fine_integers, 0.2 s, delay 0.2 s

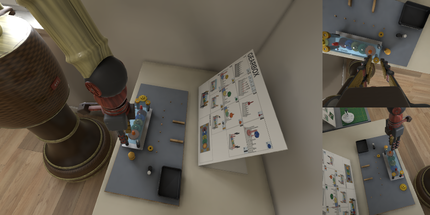R 545 -204 110, -1 0 -100, 19 -98 0, 28. Base. Camera 661 -419 606, 0 57 -82, 99 8 6
54468,-20437,10981,-31252,-3063,138,2785,0,0,0

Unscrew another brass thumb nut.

54512,-20461,9640,-31243,-3062,155,1387,21,-4,1
